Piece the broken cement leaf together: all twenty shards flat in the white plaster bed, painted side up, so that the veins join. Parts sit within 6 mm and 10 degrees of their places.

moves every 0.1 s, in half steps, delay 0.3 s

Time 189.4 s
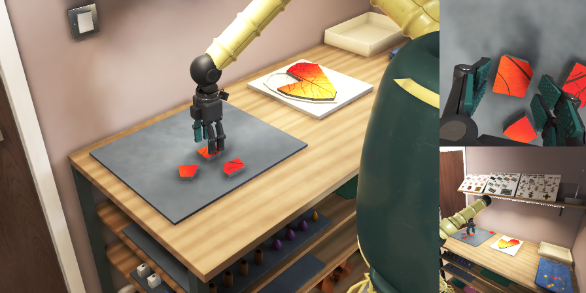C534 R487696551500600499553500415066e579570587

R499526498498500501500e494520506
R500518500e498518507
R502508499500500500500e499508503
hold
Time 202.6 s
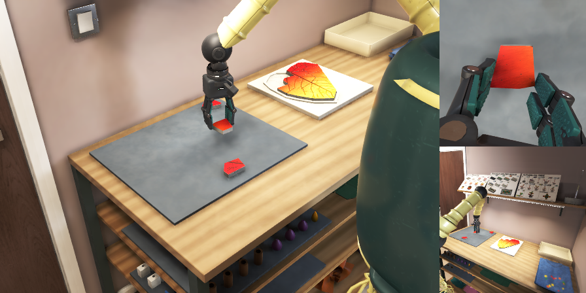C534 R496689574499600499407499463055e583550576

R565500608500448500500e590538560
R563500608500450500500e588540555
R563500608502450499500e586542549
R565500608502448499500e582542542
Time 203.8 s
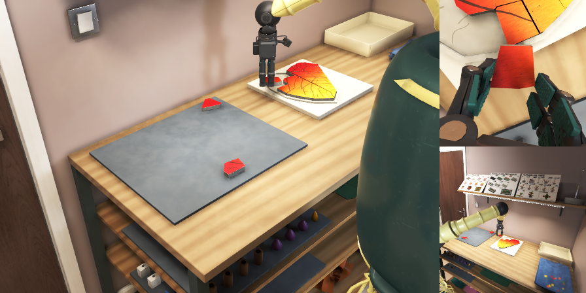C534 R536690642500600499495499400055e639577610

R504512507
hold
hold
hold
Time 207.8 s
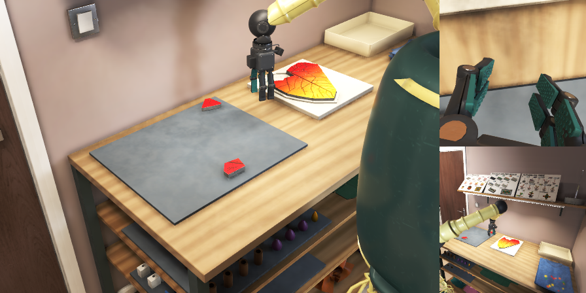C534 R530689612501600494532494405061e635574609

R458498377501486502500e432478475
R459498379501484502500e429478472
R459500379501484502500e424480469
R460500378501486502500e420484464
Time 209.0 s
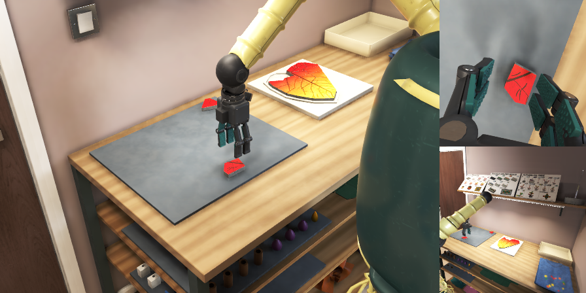C534 R505691538500600499560499420061e588561587

hold
hold
hold
hold
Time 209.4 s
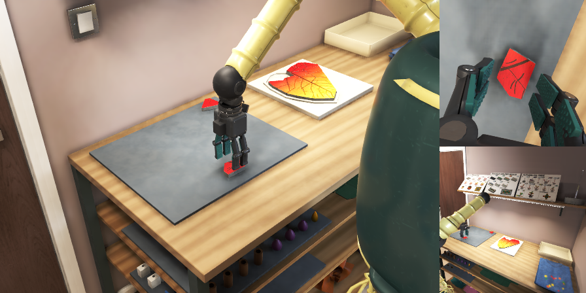C534 R503697531500600499563499422061e580563584

hold
hold
R503500501
hold
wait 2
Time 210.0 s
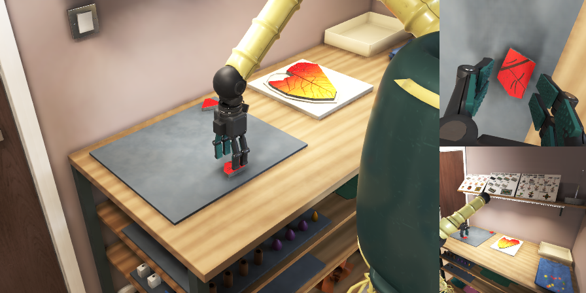C534 R503697531500600499563499422061e580563584

R499512498502500499500
R499526498
R499528498
R500522500500498500500e491516505
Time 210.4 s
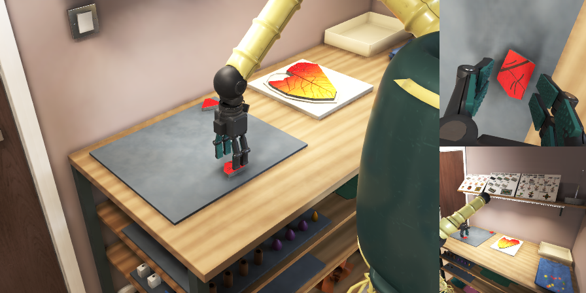C534 R503697531500600499563499422061e581563584

R502512499
hold
R499500498
R499500498500500500478
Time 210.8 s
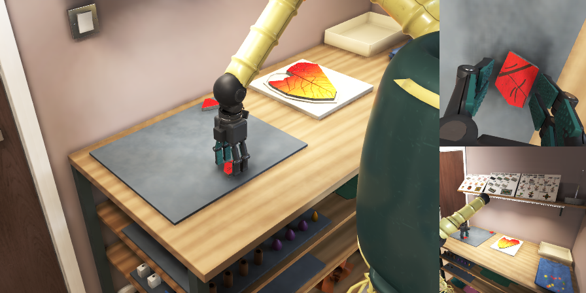C534 R503702531500600499564499423061e578566584

hold
hold
hold
hold
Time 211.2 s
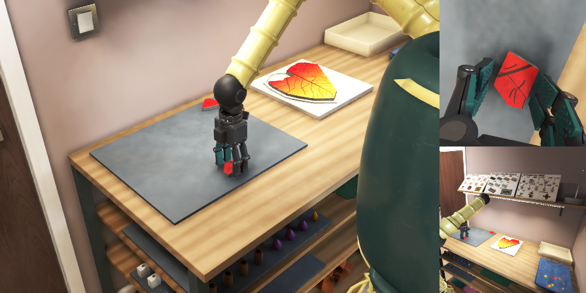C534 R503702531500600499564499423055e577566584

hold
R500482500
R501464504500502500500
R506448521500504500500
R516446545500510500500e559476522
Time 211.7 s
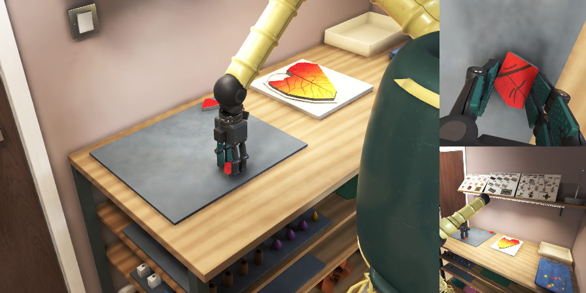C534 R503702531500600499564499423048e577566584

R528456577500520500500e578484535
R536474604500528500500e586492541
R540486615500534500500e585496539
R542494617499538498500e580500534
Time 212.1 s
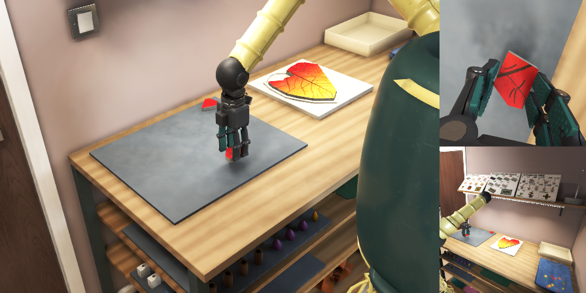C534 R505692538500600499559500419048e586561586

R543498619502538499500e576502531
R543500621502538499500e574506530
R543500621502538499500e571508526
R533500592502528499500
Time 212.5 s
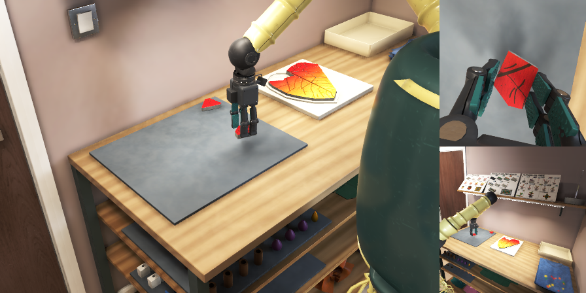C534 R514689563500600499536499407046e604560595

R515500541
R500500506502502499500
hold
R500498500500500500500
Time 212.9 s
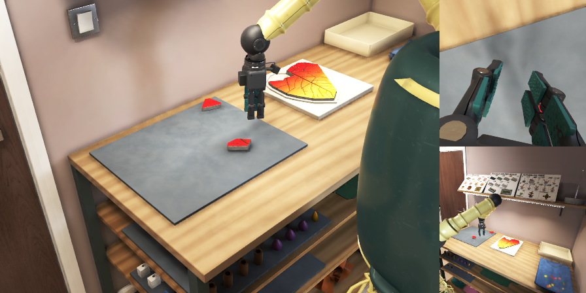C534 R522689585499600499514499401039e619562601

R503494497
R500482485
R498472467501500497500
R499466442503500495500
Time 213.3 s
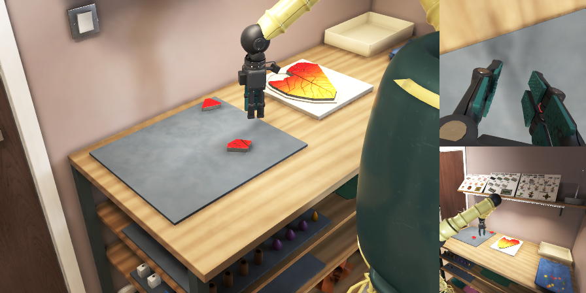C534 R522689585499600499513499401039e620562601

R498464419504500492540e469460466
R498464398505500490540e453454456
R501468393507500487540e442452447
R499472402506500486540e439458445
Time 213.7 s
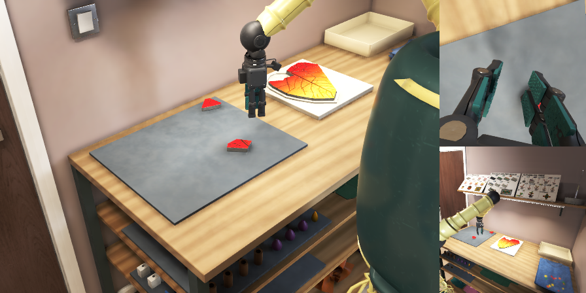C534 R522683576501600500513500401040e619557597

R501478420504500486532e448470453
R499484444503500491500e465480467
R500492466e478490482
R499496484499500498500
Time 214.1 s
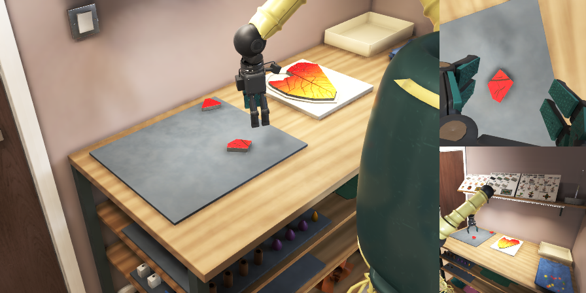C534 R522676554511599505514504401104e607547586

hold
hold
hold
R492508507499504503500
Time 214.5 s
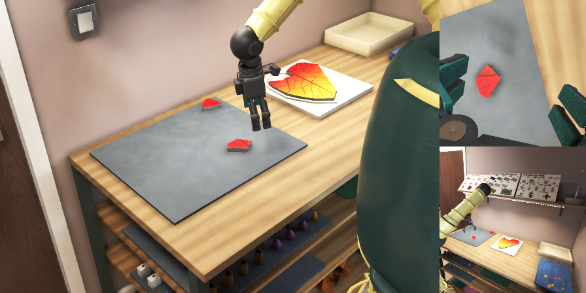C534 R522675548514599507514505401112e602543581

R482516516497508505460
R470526526496514508460
R464534532495520512460
R457546536496524514472e488536523
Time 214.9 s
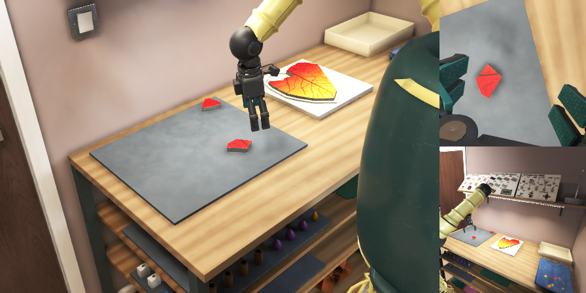C534 R521676549513599506512504401112e601544582

R457556538496524514500e482542524
R465560530498518513500e478536517
R478556517499512511500
R492544507500506506500
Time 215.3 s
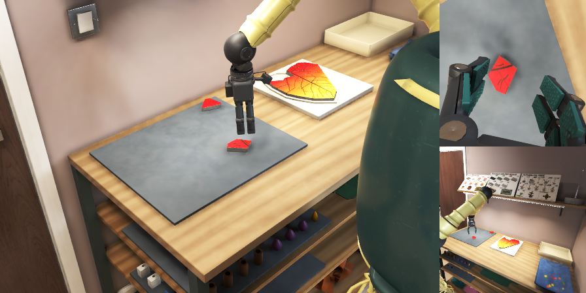C534 R513684556505600501496501400066e599550585

R499530503
R500516500
hold
hold
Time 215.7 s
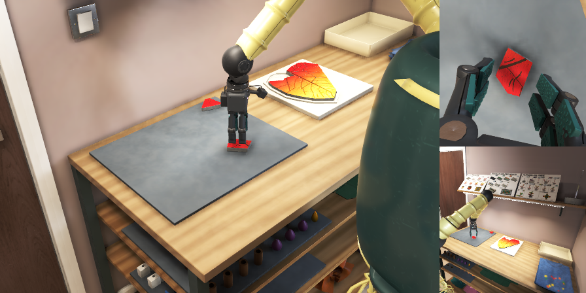C534 R509694560500600499488499401062e594557588

hold
R500514500
R499528503499500498500
R498528501
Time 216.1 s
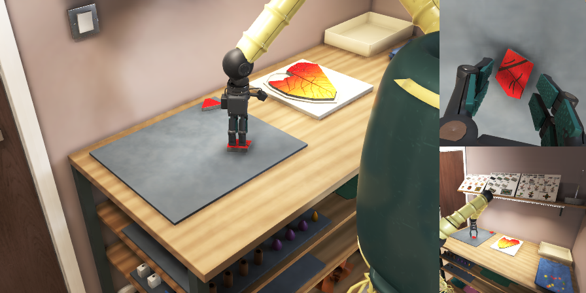C534 R509696560499600500488500401062e593557588

R500520500e492516507
R502512499e497510505
hold
hold
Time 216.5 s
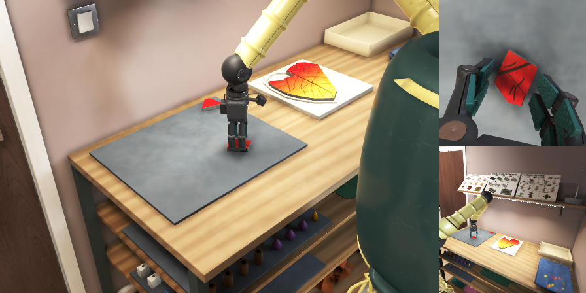C534 R508701560500600499488499401062e591560588

R497498499500500500478
hold
R500500500
hold
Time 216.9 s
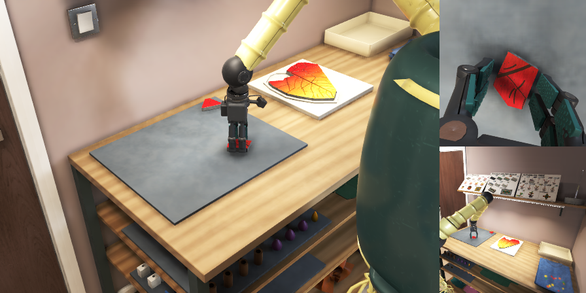C534 R508703560500600499488499401062e590561589

hold
hold
R500484500
R501466504
R508448519500502500500
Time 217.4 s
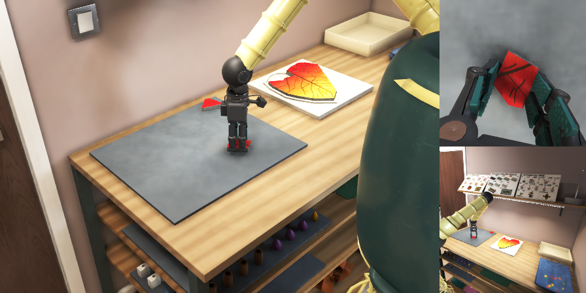C534 R508702560500600499488499401048e590561589

R517444541500506500500e559480515
R529456575500512500500e573492528
R539474601500518500500e579500532
R544486614500520500500e577506533
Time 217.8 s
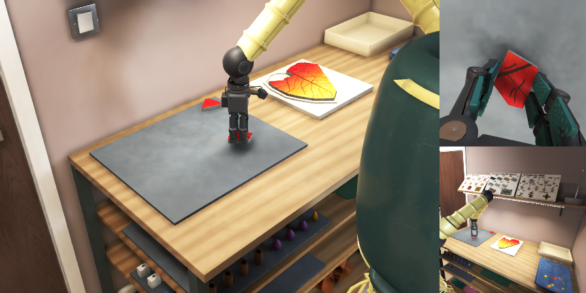C534 R509694563500600500487500401048e594557589

R546494616500522500500e570512531
R546498616502524499500e565514528
R546500616502522499500e560516525
R547500617502522499500e557518522
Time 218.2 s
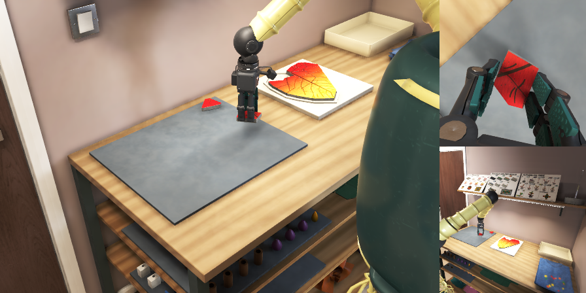C534 R518689585499600499474499403048e611557595

R546498616502524499500e554518519
R546498616502524499500e548520519
R546498616502522499500e543522518
R546500616502522499500e538524515
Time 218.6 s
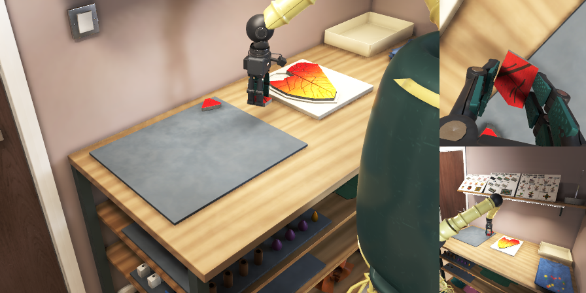C534 R528689610499600499458499409048e625561601

R546500616502522499500e532526515
R545500618502522499500e530528516
R544500616502522499500e522530516
R544502614502522499500e515530514
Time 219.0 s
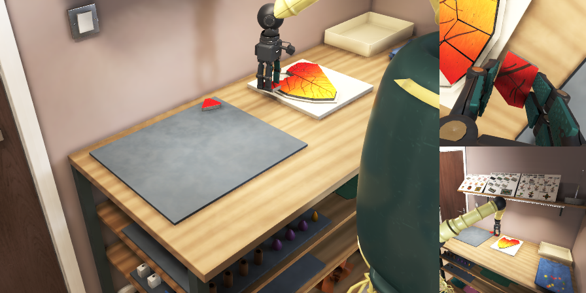C534 R537689633499600499445499417048e636567605

R542504610502522499500e509530514
R538508595503520501500e504530513
R530512577502518499500e501528510
R519518549502512499500e494524508
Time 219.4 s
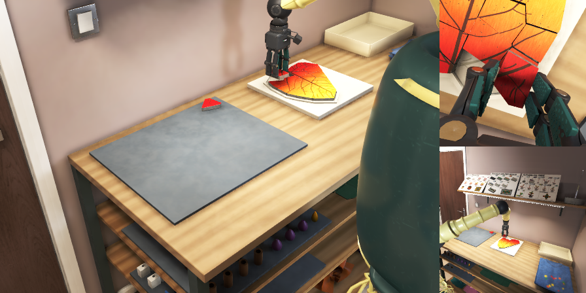C534 R548689661499600499430499429048e641573609

R508520525
R502514508
R500502500502500499500
hold
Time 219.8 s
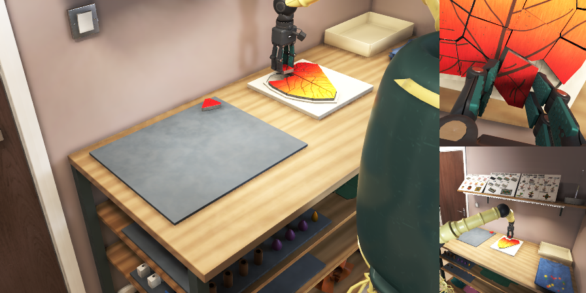C534 R554693676499600499423499437048e641580612

hold
hold
hold
hold
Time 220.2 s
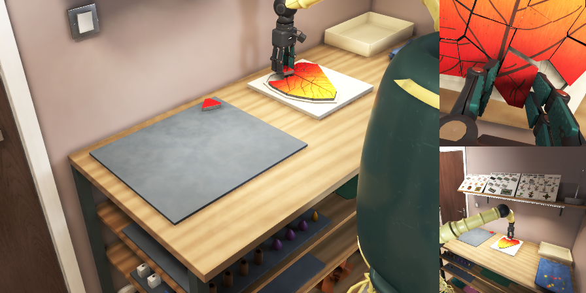C534 R555694677499600500423499437048e640581612

R497496497
hold
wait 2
R501502497
R502504499
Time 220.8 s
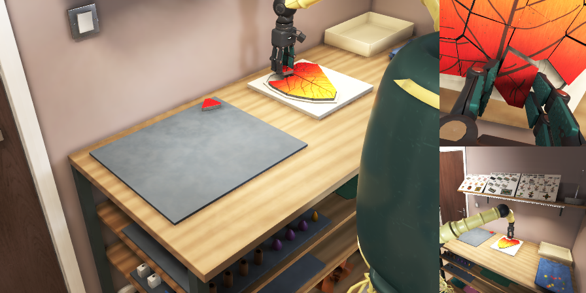C534 R554694676499600500423499437048e640581612

R500504500
R499504498
R499506498
R499510498502500499500
R501510497504500499500
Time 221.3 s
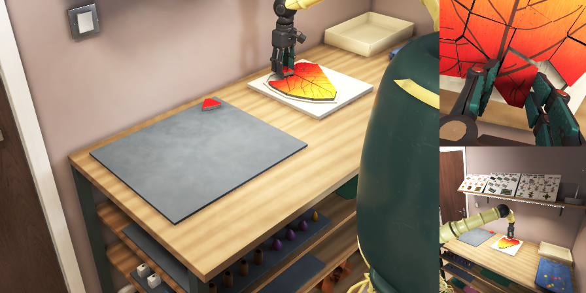C534 R555695677499600500423499437048e640581612

R503508497505500496500
R501506496506500492500
R499506496508500491500
R497504499506500492500
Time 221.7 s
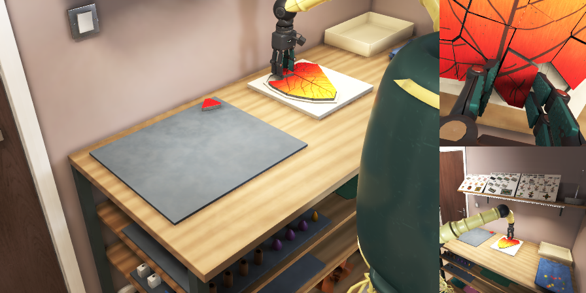C534 R555697676500600502423501437048e639581612

R497502499501500497510
R500502500500500500509
hold
hold
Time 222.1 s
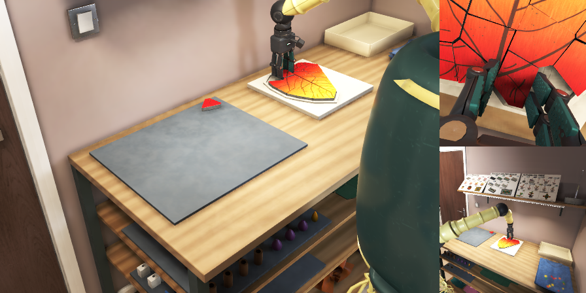C534 R555699676505600506423508437048e635579611

hold
hold
hold
R497482497
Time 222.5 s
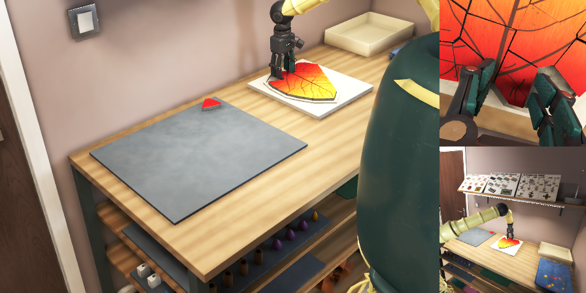C534 R555699676505600506423508437057e635580611

R492466494500498500500e507486496
R473458479500488500500e500482494
R448462461498476501513e487482491
R422474444498462501500e470488492
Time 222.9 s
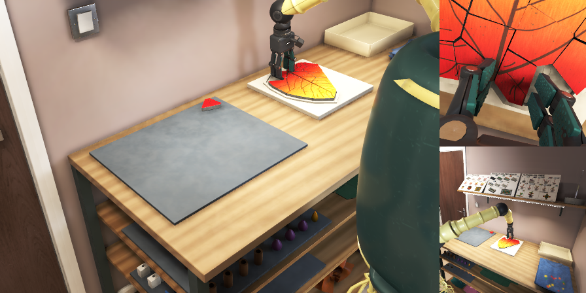C534 R554697676505600506423508437057e635579611

R404484433498452501500e458498494
R399490429496448501500
R397496425496448501500
R395498425497450503500e444510494
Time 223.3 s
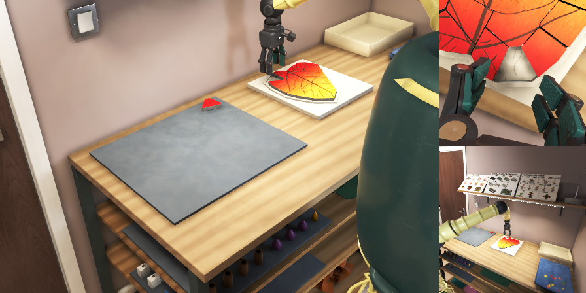C534 R544690668504600506435507424070e632575609

R395500425495450504500e442518495
R398500427494448502500e437520492
R398500427496448501500e432520490
R399504429496448501500e431524488
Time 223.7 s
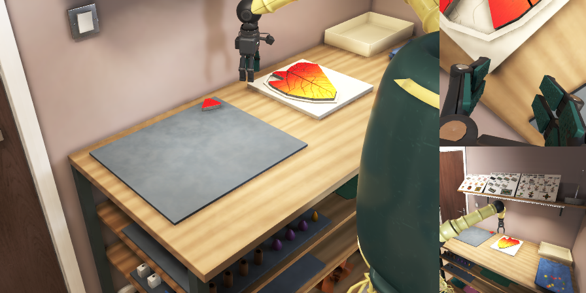C534 R519689651500600504473504404070e620576608

R403510429496450501500e429530488
R417516440496456501500e436532488
R435522453498464501500e446530489
R462528472498476501500
